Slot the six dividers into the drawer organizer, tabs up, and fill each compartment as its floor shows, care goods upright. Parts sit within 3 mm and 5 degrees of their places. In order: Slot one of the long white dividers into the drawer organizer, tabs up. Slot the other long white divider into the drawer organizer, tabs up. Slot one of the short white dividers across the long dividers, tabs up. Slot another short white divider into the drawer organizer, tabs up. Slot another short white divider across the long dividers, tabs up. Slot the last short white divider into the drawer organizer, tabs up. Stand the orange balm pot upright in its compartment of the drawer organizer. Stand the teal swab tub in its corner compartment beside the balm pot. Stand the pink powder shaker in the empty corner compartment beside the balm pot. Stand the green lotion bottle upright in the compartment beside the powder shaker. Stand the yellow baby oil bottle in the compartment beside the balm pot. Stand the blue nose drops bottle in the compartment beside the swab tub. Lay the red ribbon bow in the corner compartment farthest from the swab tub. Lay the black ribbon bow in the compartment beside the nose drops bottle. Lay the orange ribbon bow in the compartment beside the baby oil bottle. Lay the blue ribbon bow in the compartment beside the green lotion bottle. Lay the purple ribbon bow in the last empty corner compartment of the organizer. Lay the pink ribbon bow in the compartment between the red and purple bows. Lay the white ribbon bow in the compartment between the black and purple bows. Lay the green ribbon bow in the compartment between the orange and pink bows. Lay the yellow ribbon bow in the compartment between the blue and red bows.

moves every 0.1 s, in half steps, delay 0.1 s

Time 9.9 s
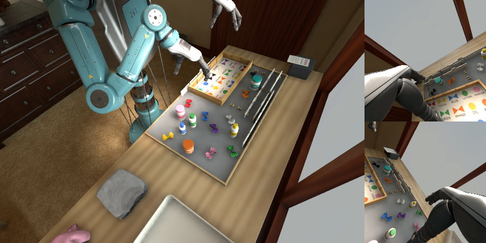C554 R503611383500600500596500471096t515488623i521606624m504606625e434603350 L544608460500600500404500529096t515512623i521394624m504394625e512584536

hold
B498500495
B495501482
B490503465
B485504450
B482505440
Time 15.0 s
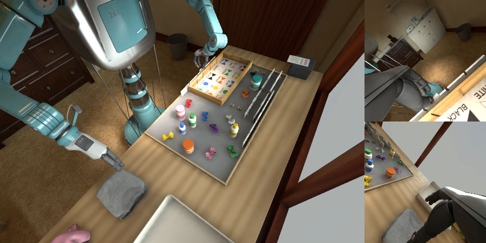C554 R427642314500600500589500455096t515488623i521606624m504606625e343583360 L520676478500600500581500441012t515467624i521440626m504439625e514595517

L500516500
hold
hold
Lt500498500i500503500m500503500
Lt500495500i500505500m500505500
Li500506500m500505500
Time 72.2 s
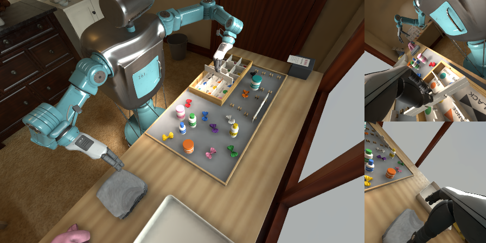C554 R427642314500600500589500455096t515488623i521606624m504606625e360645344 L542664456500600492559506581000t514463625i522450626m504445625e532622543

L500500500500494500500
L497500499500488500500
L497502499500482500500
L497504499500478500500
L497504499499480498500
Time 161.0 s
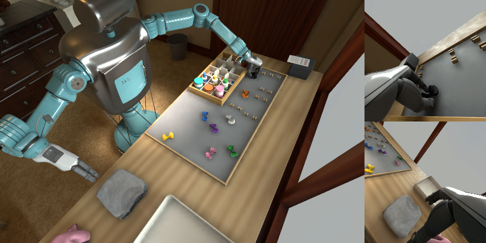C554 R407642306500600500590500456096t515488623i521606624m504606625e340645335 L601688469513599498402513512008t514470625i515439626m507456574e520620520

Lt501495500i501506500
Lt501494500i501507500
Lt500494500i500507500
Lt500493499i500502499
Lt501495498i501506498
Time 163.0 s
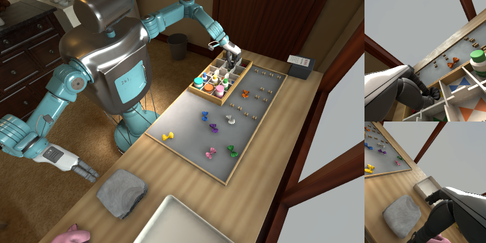C554 R407642306500600500590500456096t515488623i521606624m504606625e340645335 L561669472513599495410514541001t515468625i517449625m507456563e498618549

Re500498500 L388498507499526503500e433516549
L393502507499526503500e432518543
L412508506498520501500e443516533
L439516505501514502500
L467518502501508502500
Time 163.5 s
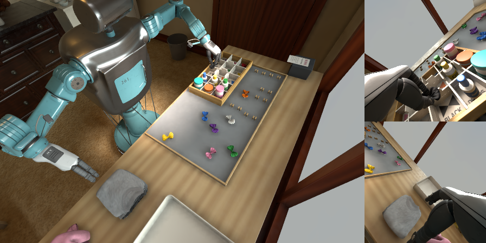C554 R407642306500600500590500456096t515488623i521606624m504606625e340645335 L537670474512599492419515557001t515468625i517449625m507455563e483622559

L487512500
hold
hold
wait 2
L504516498
L505534497
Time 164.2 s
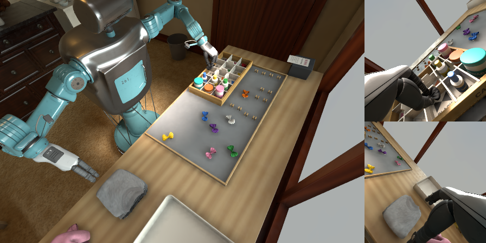C554 R407642306500600500590500456096t515488623i521606624m504606625e340645335 L535672474512599492420514558001t515468625i517449625m507455563e482622559

L504546498
L501546502
L500538500
L500526500
L500514500
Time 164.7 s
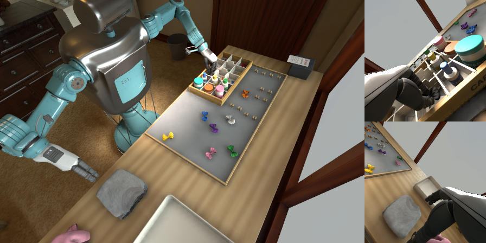C554 R407642306500600500590500456096t515488623i521606624m504606625e340645335 L536682473511599492420514558001t515468625i517449625m507455563e485621558

Lt503485496
hold
hold
L500498500t501493498i500503499
Lt499500500i500499500
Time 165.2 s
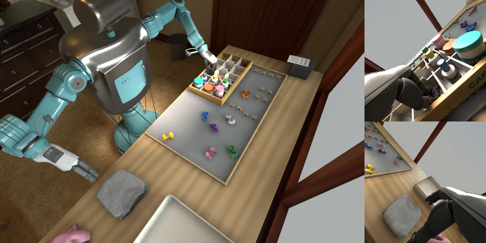C554 R407642306500600500590500456096t515488623i521606624m504606625e340645335 L536683473511599492420514558001t515468625i517449625m507455563e485621558

L500496500t500501500
L500494500t500501500i500498501
L500490500t500502500i499497501
L500484500t500502499i499496501
L500472500t500507499i498487500m500501504
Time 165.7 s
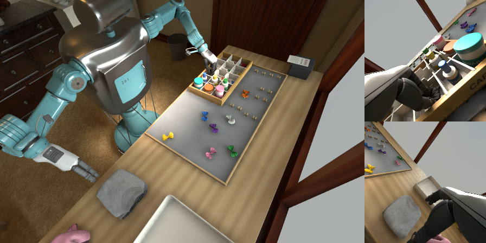C554 R407642306500600500590500456096t515488623i521606624m504606625e340645335 L536682473511599492420514558005t515471625i516447626m507455563e485621558

L502454499t500509499i498483499m500501506
L510430493t501505500i499487499e502502499
L523418479501496502500t501500500i500494500e527500488
L553442451503490505500t500496500m500500502
L583476426504486507500t500495500i500501500m500500502
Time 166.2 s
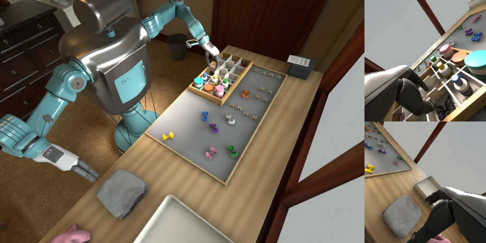C554 R407642306500600500590500456096t515488623i521606624m504606625e340645335 L539666470511599492419513557018t515478625i515432626m507456568e491620554

L598498412504484507500
L600504411506484506500m499500502
L600506411506484506500m499500502
L598510412503482505500m500500502e574480379
L596516415503484505500m500500502e560482378
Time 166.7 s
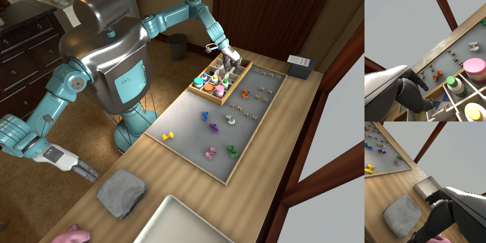C554 R407642306500600500590500456096t515488623i521606624m504606625e340645335 L564666448504600498411504545014t515474625i515433626m506457571e517613526

L589518424503486505500m500500502
L566520445502488504500m500500502
L542522464500492500500
L521516484
hold
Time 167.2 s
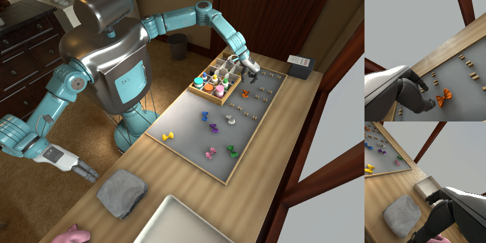C554 R407642306500600500590500456096t515488623i521606624m504606625e340645335 L581670433499600500407499536014t515474625i515433626m506457574e524613505

L501502502
L501502502
hold
hold
hold
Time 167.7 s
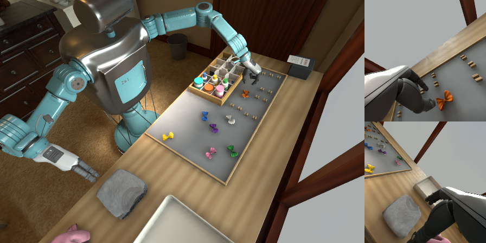C554 R407642306500600500590500456096t515488623i521606624m504606625e340645335 L582671433500600500406500535014t515474625i515433626m506457574e524613506

L498514496
L497530495
L494550492
L493562490
L496560493e501518486
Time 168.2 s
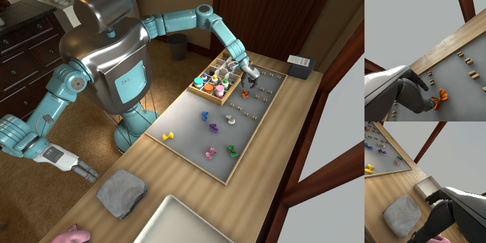C554 R407642306500600500590500456096t515488623i521606624m504606625e340645335 L580680431500600500407500536014t515474625i515433626m506457574e524617504

L498550496
L499534498
L498526501
L500514500
L500504500
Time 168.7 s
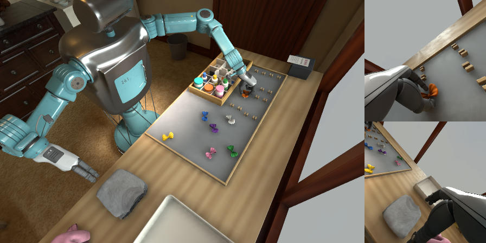C554 R407642306500600500590500456096t515488623i521606624m504606625e340645335 L580689430500600500406500535014t515474625i515433626m506457574e524620502

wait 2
Lt500494500i500506500
hold
Li501507500
Lt500495500i501507500
Lt500495500i501506500
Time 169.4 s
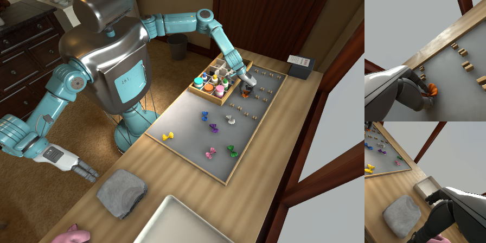C554 R407642306500600500590500456096t515488623i521606624m504606625e340645335 L580689430500600500407500535005t515468625i516439626m506457574e524620502

Lt500495500i501507500
Lt500495500i501507500
Lt500497499i500504498
Lt500493497i501508496m500500499
Lt501489496i502511495m500500497
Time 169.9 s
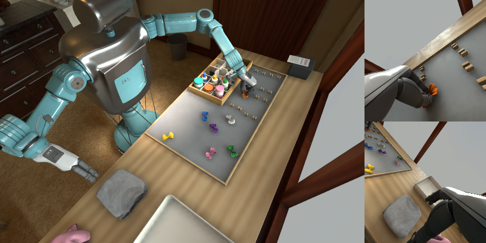C554 R407642306500600500590500456096t515488623i521606624m504606625e340645335 L580689430500600500407500535000t515465625i516444626m506457574e524620502

L500490500
L500472500m500500497
L490454512500502500500m500500497
L470442534500506500500m500500497
L449442554500512500500m500500497
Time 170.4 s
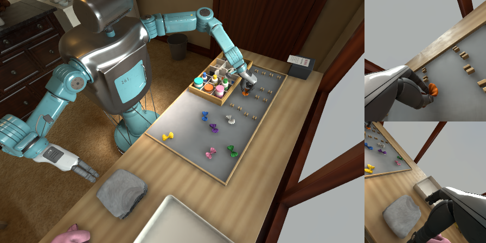C554 R407642306500600500590500456096t515488623i521606624m504606625e340645335 L579682432500600500407500537000t515464624i517445625m506457569e523617508

L435450569500516500500
L428460577501518502500m500500497e457486607
L423466581501520502500e450492601
L422472580501520502500m500500497
L426478578501518502500
